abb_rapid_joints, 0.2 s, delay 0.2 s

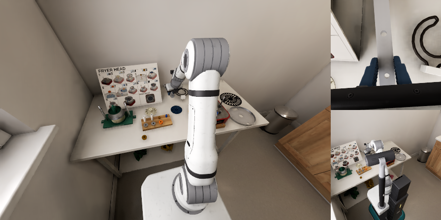R joints 10 25 105 18 26 -33, 662 -79 83, 44 6 -90, 13 -99 0, 27. Torso joints 395. Base. Head -14 46. Camera 2 131 608, 67 -17 -72, -24 -97 0
MoveAbsJ [10.4,25.0,104.8,18.1,26.0,-32.6], vmax, fine, tool0;
g_MoveTo 27.3;
Set_torso [395.1];
Set_base [0.0,0.0,0.0];
Set_head [-13.9,45.9];

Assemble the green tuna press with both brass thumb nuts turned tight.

MoveAbsJ [18.3,12.2,114.4,30.9,38.7,-68.5], vmax, fine, tool0;
g_MoveTo 17.7;
